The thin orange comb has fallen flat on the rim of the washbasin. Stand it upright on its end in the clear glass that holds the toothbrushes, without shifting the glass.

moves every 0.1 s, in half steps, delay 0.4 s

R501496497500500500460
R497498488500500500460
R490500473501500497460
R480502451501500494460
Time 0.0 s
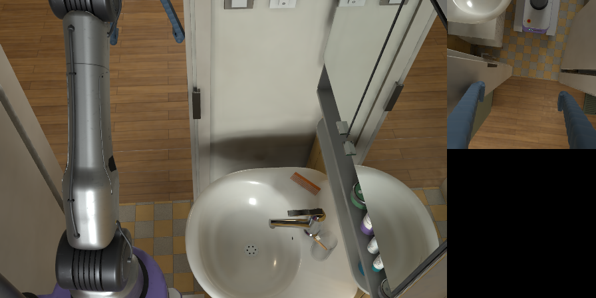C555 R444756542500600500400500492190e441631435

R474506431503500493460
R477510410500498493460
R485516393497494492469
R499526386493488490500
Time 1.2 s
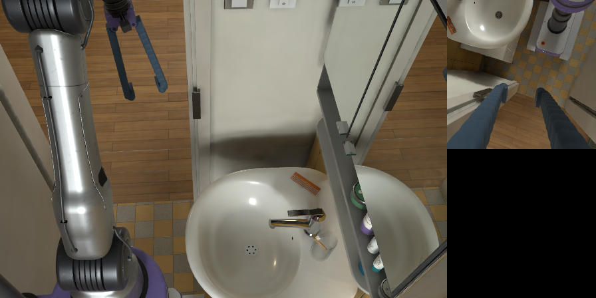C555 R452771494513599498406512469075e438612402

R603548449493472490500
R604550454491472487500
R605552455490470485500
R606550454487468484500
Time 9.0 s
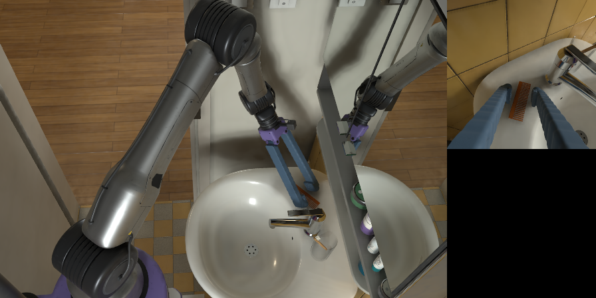C555 R584841446548581466443500418053e505659440

hold
R500504500
R499510498
R498510497501494502500
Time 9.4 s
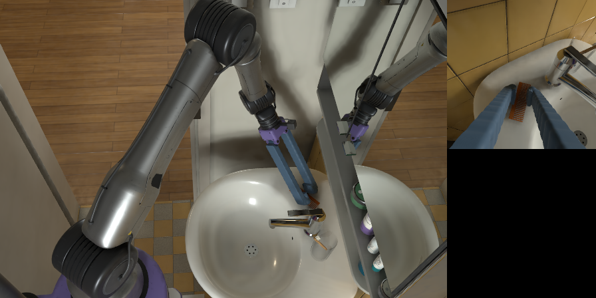C555 R584840446548581466443500418027e505659440

R495510496502486503500
R490510492502480503500
R486510490502474506500
R483508489503468508500
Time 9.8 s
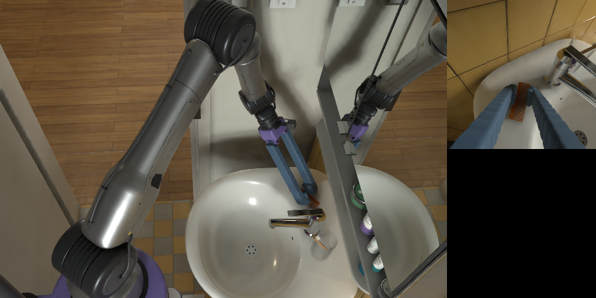C555 R584840446549581467444500417027e505659440

R481508486501466509500
R480510487501466509500
R482510490501466509500
R483510489498466508500
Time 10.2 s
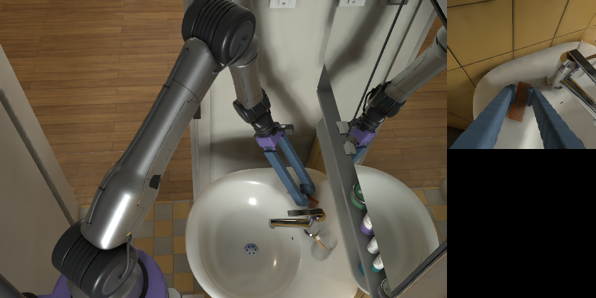C555 R583840445551583479461501408028e504652434

R487510492497478507500
hold
hold
R500498500500500500500
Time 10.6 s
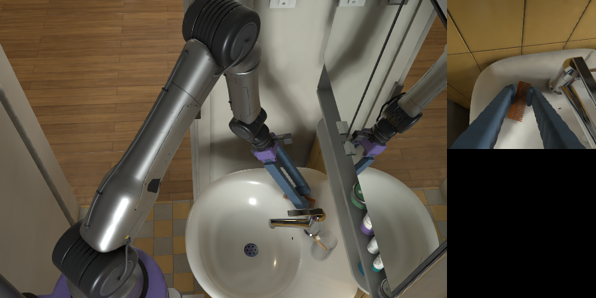C555 R580840444551586494486501401027e506646426

hold
hold
hold
hold
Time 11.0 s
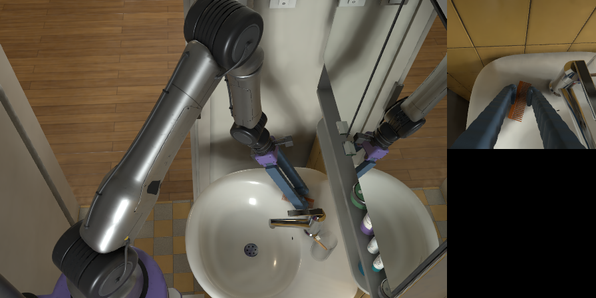C555 R579840444550587496489502401027e506645424

R500506500498498501500
R500512500497494499500
R497514499498488501500
R493514497498484504500
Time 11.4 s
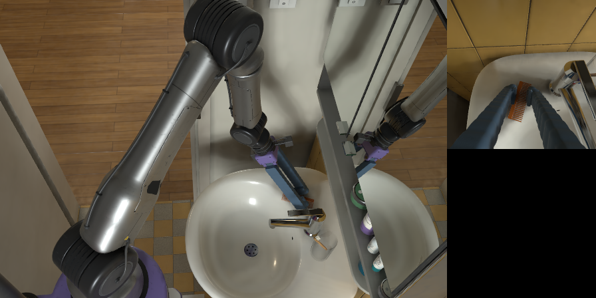C555 R579840444550586495489501401027e506646425

R489512490497476507500
R482512488498470508500
R480512487499466510500
R481514489498464508500
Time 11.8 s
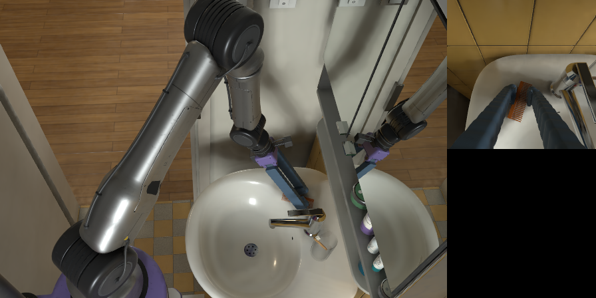C555 R579841444550587498496500400028e507645423

R482514490497464509500
R481514489497466509500
R483514489495472508500
R486512490496480505500
